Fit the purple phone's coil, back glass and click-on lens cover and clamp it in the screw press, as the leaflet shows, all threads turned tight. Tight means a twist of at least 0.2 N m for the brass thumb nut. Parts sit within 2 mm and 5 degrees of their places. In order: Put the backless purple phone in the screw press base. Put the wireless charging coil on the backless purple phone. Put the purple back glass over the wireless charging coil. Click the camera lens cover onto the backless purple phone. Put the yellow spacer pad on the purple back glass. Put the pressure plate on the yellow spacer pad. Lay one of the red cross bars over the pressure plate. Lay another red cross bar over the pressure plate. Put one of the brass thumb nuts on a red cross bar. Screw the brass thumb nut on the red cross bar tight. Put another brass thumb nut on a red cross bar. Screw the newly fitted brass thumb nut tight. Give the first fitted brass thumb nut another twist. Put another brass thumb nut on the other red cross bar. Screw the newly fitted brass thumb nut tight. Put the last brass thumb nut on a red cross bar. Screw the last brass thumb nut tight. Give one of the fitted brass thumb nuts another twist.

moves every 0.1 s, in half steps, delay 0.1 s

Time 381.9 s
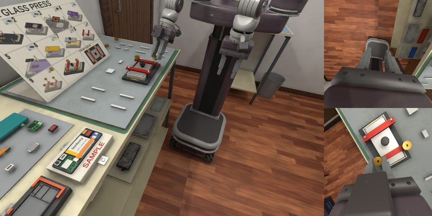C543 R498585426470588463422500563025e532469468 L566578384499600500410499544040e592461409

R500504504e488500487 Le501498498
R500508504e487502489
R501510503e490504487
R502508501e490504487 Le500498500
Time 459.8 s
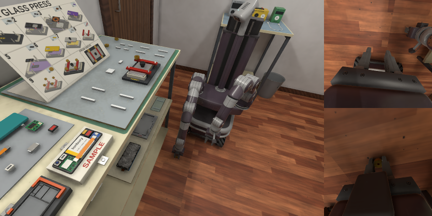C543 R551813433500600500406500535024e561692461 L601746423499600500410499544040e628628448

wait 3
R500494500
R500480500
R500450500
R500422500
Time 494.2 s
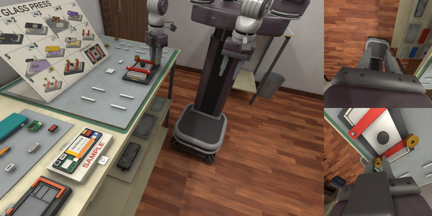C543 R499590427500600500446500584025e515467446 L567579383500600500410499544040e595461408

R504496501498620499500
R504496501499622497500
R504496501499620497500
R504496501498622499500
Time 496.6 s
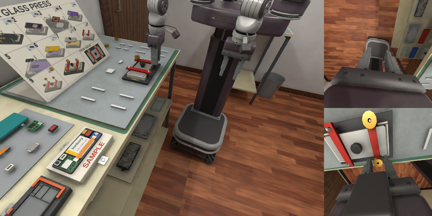C543 R499590427500600500506500600036e515467446 L568579383499600500410499544040e595461408

R502498501500380500500
R501498503500380500500
R501498503501380503500
R502498501501378503500
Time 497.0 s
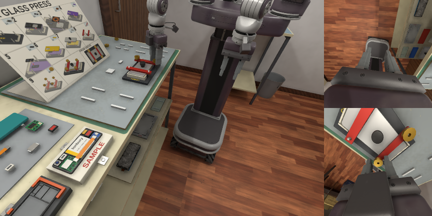C543 R499590428500600500434500575036e515467446 L568579383499600500410499544040e595461408

R502498501500380500500
R502498501500380500500
R502498501501380503500
R502498501501380503500
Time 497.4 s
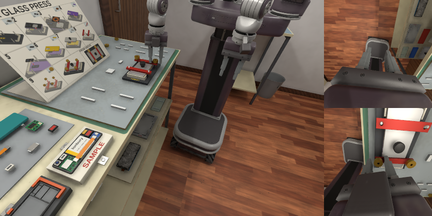C543 R499590427500600500401500484036e515467446 L568579383499600500410499544040e595461408

R504498501502378501500
R502498501500380500500
R502498501499380502500
R501498503499378502500
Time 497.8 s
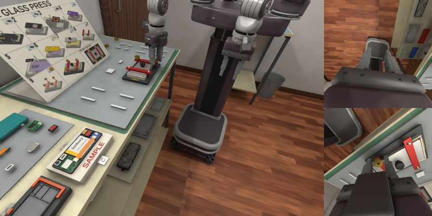C543 R499590427500600500441500419036e515467446 L568579383499600500410499544040e595461408

R502498501502378501500
R502498501502396501464
R502498501499478502500
R502498501498568499500
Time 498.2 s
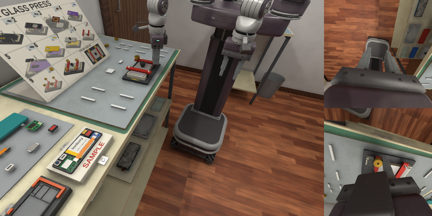C543 R499590427500600500514500401025e515467446 L568579383499600500410499544040e595461408

R502498501498612499500
R502498501498622499500
R502498501498622499500
R501496503498622499500
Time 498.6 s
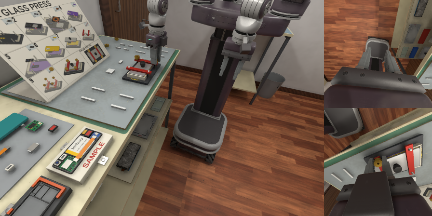C543 R499590427500600500439500421025e515467446 L568579383499600501410499544040e595461408

R501496503498620499500
R503496503498622499500
R503496503500622500500
R503496503500624500500
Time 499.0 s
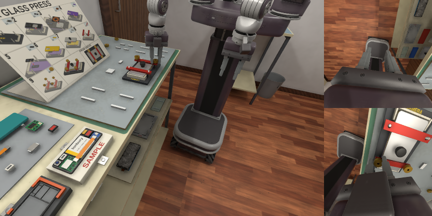C543 R499590427500600500400500509025e515466446 L567579383500600501410499544040e595461408

R503496503498622499500
R503496503498622499500
R504496501499622497500
R506496502499622497500
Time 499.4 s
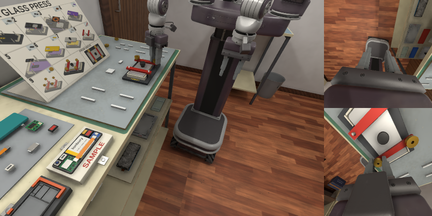C543 R498590427500600500445499584025e515467446 L568579383499600500410499544040e595461408

R506496502498622499500
R506496502498620499500
R506496502498620499500
R506496502496622499500
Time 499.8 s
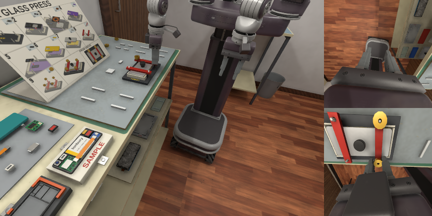C543 R498590428500600501531499595025e515467446 L567579383500600500410499544040e595461408

R504496500496622499500
R504496500498622499500
R504496500498620499500
R504496500498622499500
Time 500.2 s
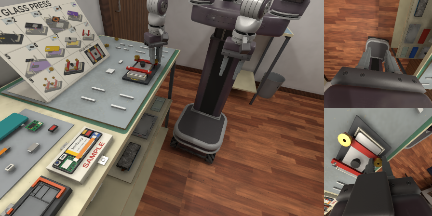C543 R499590428500600500594500535025e514467446 L567579383500600500410499544040e595461408

R504496500498622499500
R504496500498612499500
R503496499498572499500
hold
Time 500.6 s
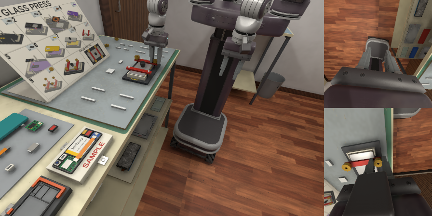C543 R499590428500600500594500465025e514467446 L567579383500600500410499544040e595461408

hold
R502498501500498500500
hold
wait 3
R502498501499498502511
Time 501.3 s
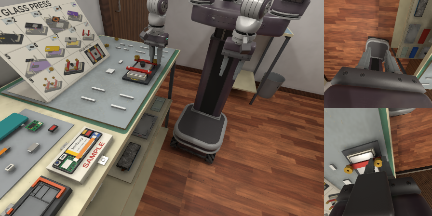C543 R499590428500600500592500461025e514467446 L568579383499600500410499544040e595461408

R503496499499492502500
R503496499500452500500
R502498501500408500500
R501500503499386502500
